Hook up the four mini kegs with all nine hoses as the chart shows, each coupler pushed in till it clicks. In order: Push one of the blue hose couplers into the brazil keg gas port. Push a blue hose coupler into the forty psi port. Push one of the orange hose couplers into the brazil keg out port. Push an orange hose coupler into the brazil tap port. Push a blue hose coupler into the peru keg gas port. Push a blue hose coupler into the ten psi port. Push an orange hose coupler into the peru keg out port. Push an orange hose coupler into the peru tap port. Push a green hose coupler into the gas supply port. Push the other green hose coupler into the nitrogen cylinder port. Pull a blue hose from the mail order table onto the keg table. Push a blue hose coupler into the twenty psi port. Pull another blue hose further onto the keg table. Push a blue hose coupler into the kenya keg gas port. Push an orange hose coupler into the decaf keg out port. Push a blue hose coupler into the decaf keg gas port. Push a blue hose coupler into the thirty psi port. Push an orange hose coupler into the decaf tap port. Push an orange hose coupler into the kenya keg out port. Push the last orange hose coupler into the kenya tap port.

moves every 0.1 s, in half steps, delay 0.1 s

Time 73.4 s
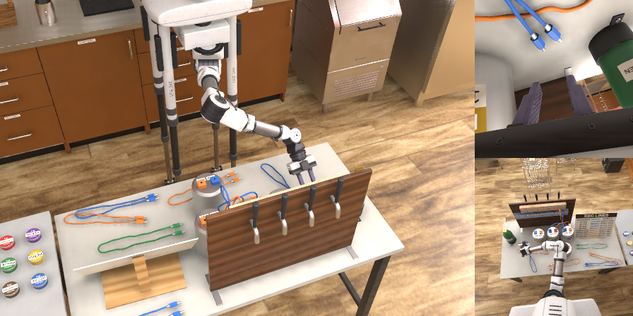C545 R578906605536575444587493548036e483812625

R496542493490482512500
R499514498
hold
hold
R500522494500500500493
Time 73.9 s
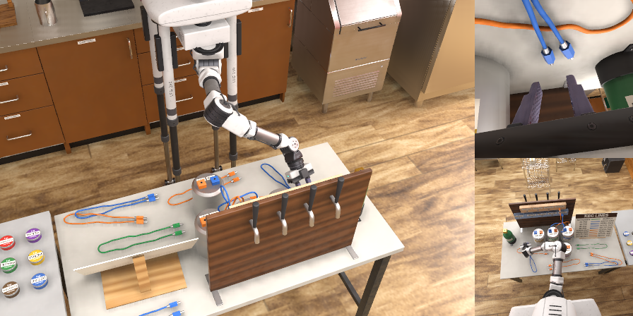C545 R578911604537574444583500555036e484815625

R499544487500498500500
R502552486
R502546486500498500500
R503542490
R504538493
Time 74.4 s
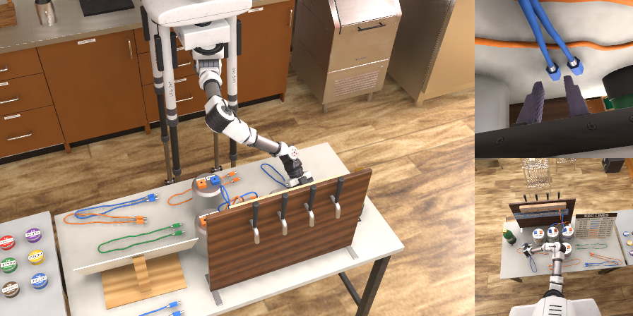C545 R578923601538574444583500556029e486823625

R503524497
hold
R500500500
hold
hold
R500500500500500500471
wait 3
